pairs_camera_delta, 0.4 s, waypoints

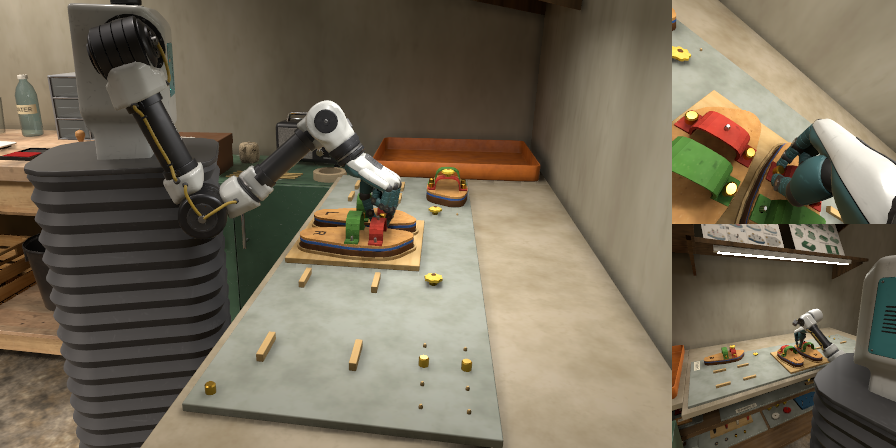R 88 -8 1109, 1 94 34, 98 6 -18, 0, tips 15 36 124, 16 58 126, 7 45 63, -10 42 56, -22 42 51. Base. Camera 429, -1 -94 -33

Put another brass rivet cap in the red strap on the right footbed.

position x=+0 y=-4 z=-1 rotation rx=-0.5 ry=+0.4 rz=+0.6 grip=+8 thumb thumb_x=+0 thumb_y=-8 thumb_z=+0 index index_x=-1 index_y=+8 index_z=+0 middle middle_x=+0 middle_y=+0 middle_z=+1 ring ring_x=+0 ring_y=-1 ring_z=+0 little little_x=+1 little_y=-1 little_z=+1 | base forward=+0 left=-1 turn_left=+0.0
